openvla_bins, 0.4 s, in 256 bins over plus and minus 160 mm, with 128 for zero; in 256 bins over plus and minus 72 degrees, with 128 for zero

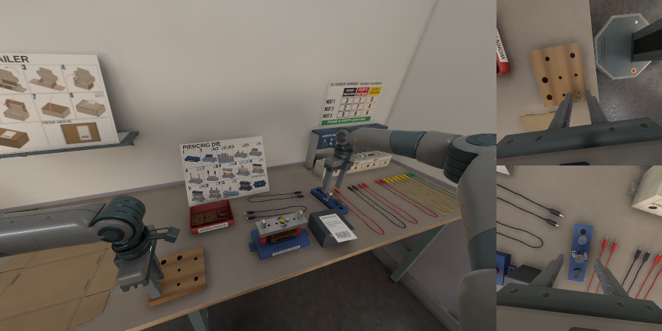R 396 106 786, 0 86 50, 91 -20 35, 76. L -252 329 458, 0 86 50, 29 48 -83, 32. Base. Camera 1378, 0 -86 -50

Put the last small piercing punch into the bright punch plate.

128 128 128 128 128 128 151 128 128 128 128 128 128 1 128 128 128
